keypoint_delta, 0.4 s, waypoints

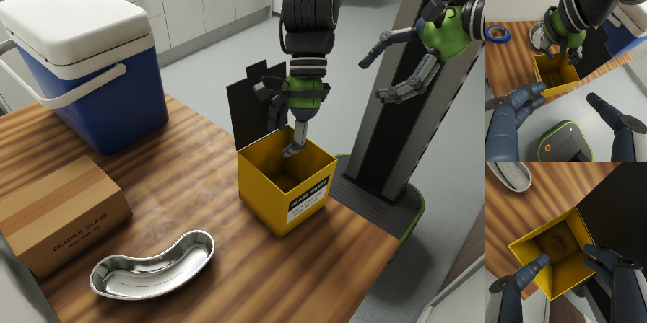R 73 419 469, -21 97 11, -22 -16 96, 52, tips 0 -35 146, 12 34 147, -12 34 147. L 236 304 498, -71 70 2, -21 -24 95, 62, tips 0 40 145, 12 -39 146, -12 -39 146. Camera 632, -1 72 69, 100 2 0

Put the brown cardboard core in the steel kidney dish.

R512611504493498494497498504t500500500i500500500m500500500 L500603501499500504501502495t500500500i500500500m500500500
